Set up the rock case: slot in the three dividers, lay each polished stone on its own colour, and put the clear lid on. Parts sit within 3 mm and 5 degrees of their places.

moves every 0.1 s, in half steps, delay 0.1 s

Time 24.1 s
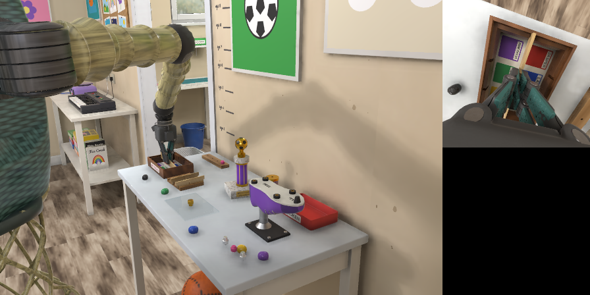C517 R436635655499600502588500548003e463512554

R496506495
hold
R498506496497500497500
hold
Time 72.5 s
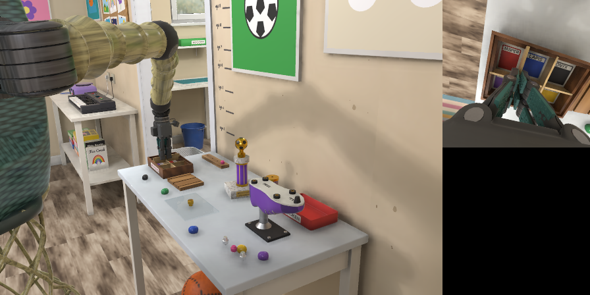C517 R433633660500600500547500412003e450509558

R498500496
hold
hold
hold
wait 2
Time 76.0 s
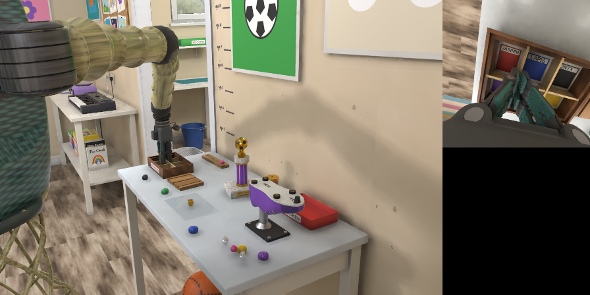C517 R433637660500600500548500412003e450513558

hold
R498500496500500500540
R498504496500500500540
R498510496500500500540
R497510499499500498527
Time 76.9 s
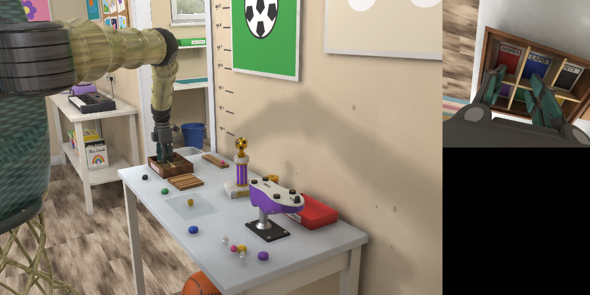C517 R433639660500600500548500412048e450514558

R498480496
R510460493502500499500
R525444487503498497500
R554446475505496491500
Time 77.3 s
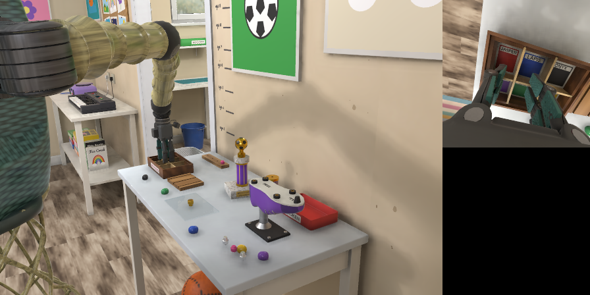C517 R435632659501600501548500412048e451509558

R580460464507494486500
R595472457510492483500e537450480
R597478457512490482500
R599482456511490480500
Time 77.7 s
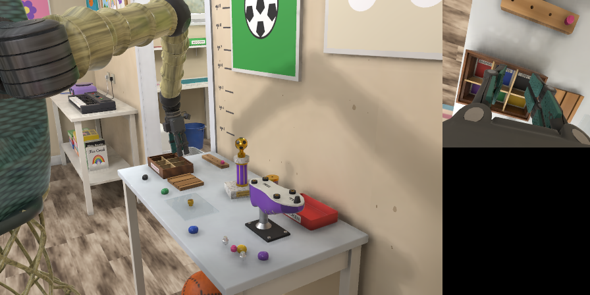C517 R453624651512599508552501415048e460492553

R599488456509492481500
R599492458510492483500
R599494456512490482500e512478488
R599498456514490481500e501480493
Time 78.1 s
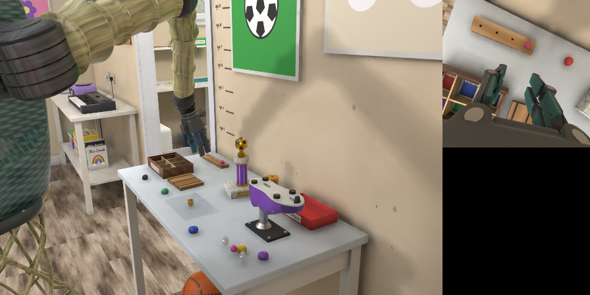C517 R475622642524596518558500419048e466479547

R597498457514492481500e495486498
R595504457512492482500e483496507
R593512458512490482500e457506521
R572514465510492487500e447520529
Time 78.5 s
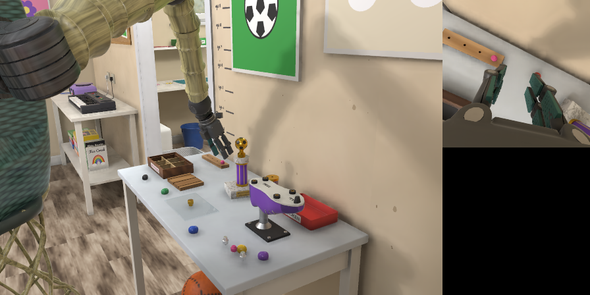C517 R498622632534589529564500423048e463471546

R539512475507496491500e464530524
R526512480505498491500e495532513
R527516477503498492500e519532505
R528520479e540532496
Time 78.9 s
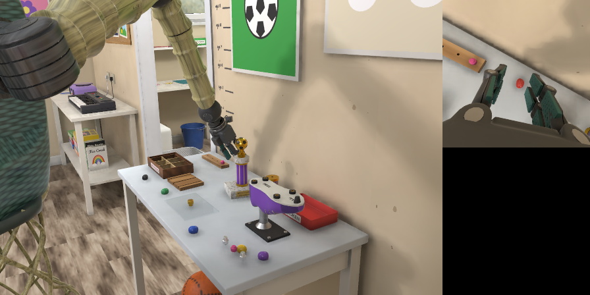C517 R508625627539586534567499425048e451472551

R523528482504500498500e542538495
R511520489e521538504
Re496528510
R496500495e480522515
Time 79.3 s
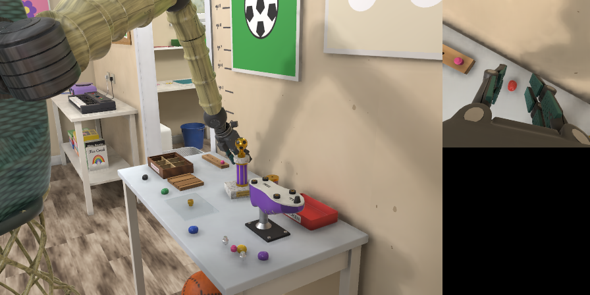C517 R513629626540584536567500426048e462475548

Re479524518
R499502492e480520515
Re480522515
hold
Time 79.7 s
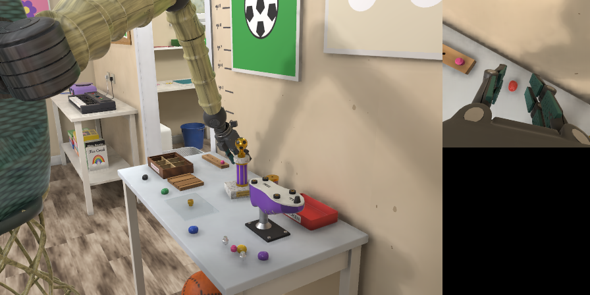C517 R513629626540584536567500426048e462475548

hold
hold
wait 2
R498504490
hold
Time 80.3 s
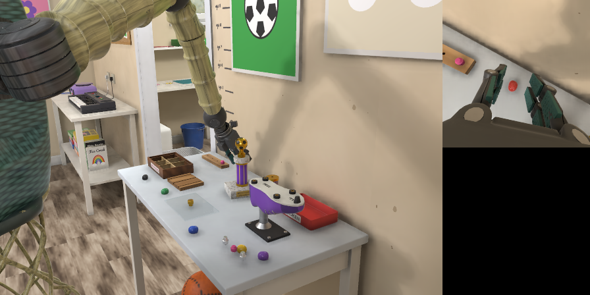C517 R513629626540584536567500426048e462475548

hold
hold
hold
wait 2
R503512497e480532519
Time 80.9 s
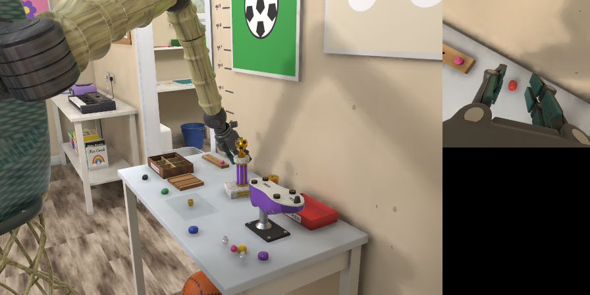C517 R513629625540584536567500426048e462475547

R506522499e478546525
R507534501e481558526
R506540499e483560522
R504530498
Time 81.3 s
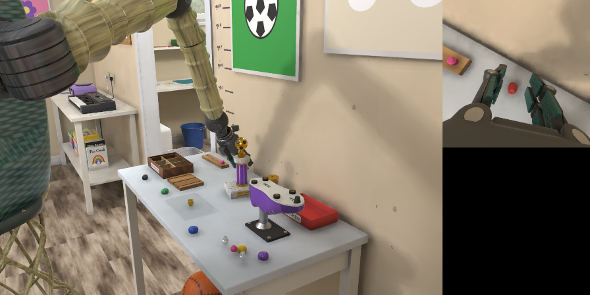C517 R514634627540585536567500426048e462479549

R501520493
hold
R499504492
hold
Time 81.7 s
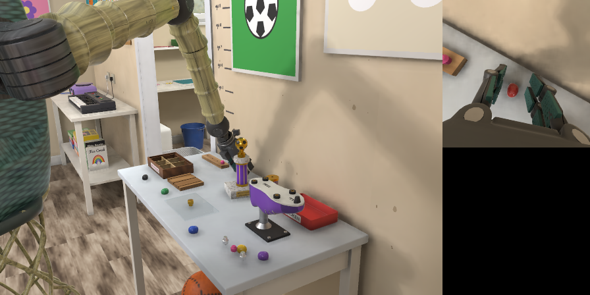C517 R515638627540584536567500426048e463484550

hold
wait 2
R497500493
hold
hold
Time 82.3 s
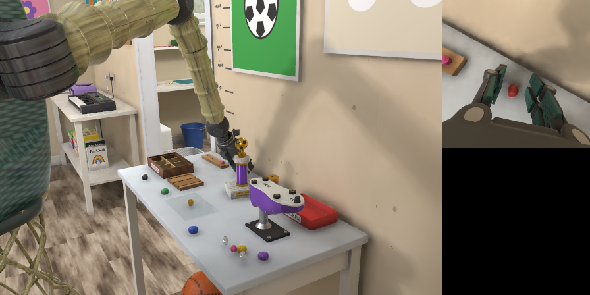C517 R515638628540584536567500426048e463484550

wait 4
R499502492499500498460
R499502492499500498460
R497502493500500500460
R496502491500500500466
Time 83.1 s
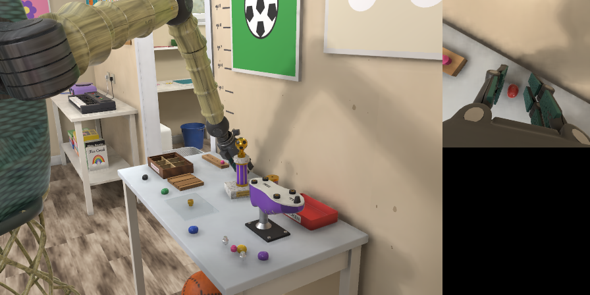C517 R515638628540584536567500426034e462484550

R498502490
hold
hold
hold
R497490493
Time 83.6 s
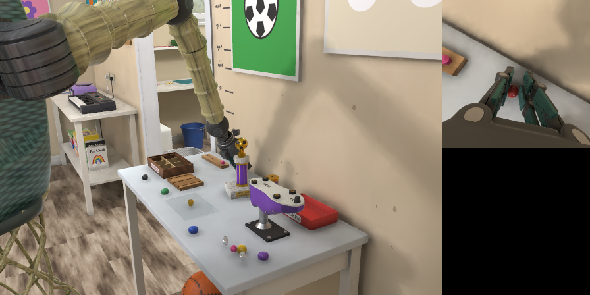C517 R515638627540584536567500426021e463484550

R493476494500498500500
R475464507502490499500
R454462520503482497500
R441468525503474497500
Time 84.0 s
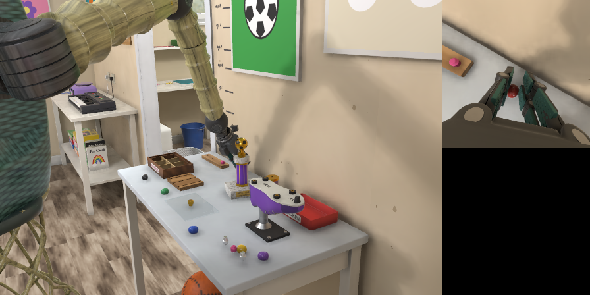C517 R513632629539584538570500428021e463479549

R432474533504466498500
R428480535504462498500
R427482538506462498500
R425484538506462498500e518520497
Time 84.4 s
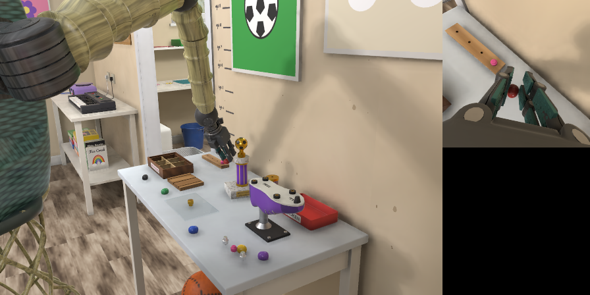C517 R499626637531582548585500447021e469475544

R425488538506462498500e513524501
R422490537504462500500e514530503
R422490537504462500500e514534503
R425494538506462499500e513542505
